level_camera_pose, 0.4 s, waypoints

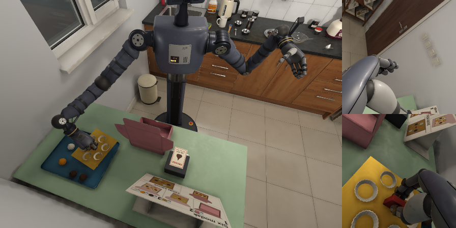R -434 876 407, -1 100 1, 88 1 -48, 8, tips 15 35 124, 23 58 125, 6 59 125, -10 40 59, -21 40 54. L 566 468 615, -51 18 -84, -85 -25 46, 96, tips 15 12 123, 21 -106 124, 4 -106 125, -13 -107 122, -28 -104 102. Base. Camera 970, 1 81 59, 100 -2 0
R391719352499600501588501452008t500500500i500500500m500500500r500500500l500500500 L642617404449518416415475546096t500500500i500500500m500500500r500500500l500500500 B500500500

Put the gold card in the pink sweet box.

R396714372503599515568509427000t501515495i499492497m500493497r499502498l500502497
